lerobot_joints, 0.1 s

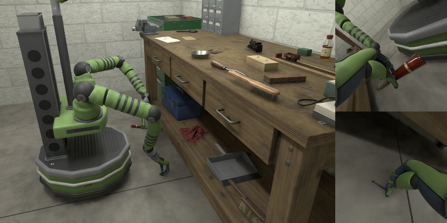R joints 21 100 7 88 24 -53 -30, 512 -168 15, -7 5 -100, 92 -37 -8, 1, tips 15 32 146, 23 48 144, 6 48 144. L joints 45 75 33 102 -33 36 -109, 470 171 241, 1 -15 -99, 39 91 -13, 23, tips 16 -23 147, 23 -61 144, 6 -61 144. Torso joints 100. Camera 90 -1688 1230, 27 87 -41, 95 -30 -1
{"right_j1.pos": 20.9, "right_j2.pos": 100.5, "right_j3.pos": 6.6, "right_j4.pos": 87.8, "right_j5.pos": 23.7, "right_j6.pos": -53.4, "right_j7.pos": -29.9, "right_grip.pos": 1, "right_thumb_x.pos": 15.3, "right_thumb_y.pos": 32.1, "right_thumb_z.pos": 146.3, "right_index_x.pos": 22.7, "right_index_y.pos": 48.2, "right_index_z.pos": 143.7, "right_middle_x.pos": 6.1, "right_middle_y.pos": 48.1, "right_middle_z.pos": 143.7, "left_j1.pos": 45.5, "left_j2.pos": 75.2, "left_j3.pos": 32.9, "left_j4.pos": 102.1, "left_j5.pos": -33.5, "left_j6.pos": 35.8, "left_j7.pos": -108.7, "left_grip.pos": 20, "left_thumb_x.pos": 15.6, "left_thumb_y.pos": -23.0, "left_thumb_z.pos": 146.7, "left_index_x.pos": 22.8, "left_index_y.pos": -61.4, "left_index_z.pos": 143.5, "left_middle_x.pos": 5.7, "left_middle_y.pos": -61.4, "left_middle_z.pos": 144.2, "t1.pos": 99.6}

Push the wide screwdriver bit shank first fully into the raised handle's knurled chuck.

{"right_j1.pos": 20.7, "right_j2.pos": 99.2, "right_j3.pos": 4.1, "right_j4.pos": 88.1, "right_j5.pos": 15.6, "right_j6.pos": -48.1, "right_j7.pos": -32.9, "right_grip.pos": 0, "right_thumb_x.pos": 15.2, "right_thumb_y.pos": 36.6, "right_thumb_z.pos": 146.2, "right_index_x.pos": 22.4, "right_index_y.pos": 47.0, "right_index_z.pos": 143.6, "right_middle_x.pos": 6.1, "right_middle_y.pos": 47.6, "right_middle_z.pos": 143.5, "left_j1.pos": 45.5, "left_j2.pos": 75.1, "left_j3.pos": 32.9, "left_j4.pos": 102.2, "left_j5.pos": -33.4, "left_j6.pos": 35.8, "left_j7.pos": -108.7, "left_grip.pos": 7, "left_thumb_x.pos": 17.7, "left_thumb_y.pos": -46.1, "left_thumb_z.pos": 145.3, "left_index_x.pos": 20.9, "left_index_y.pos": -44.9, "left_index_z.pos": 137.0, "left_middle_x.pos": 6.1, "left_middle_y.pos": -52.5, "left_middle_z.pos": 140.0, "t1.pos": 99.2}
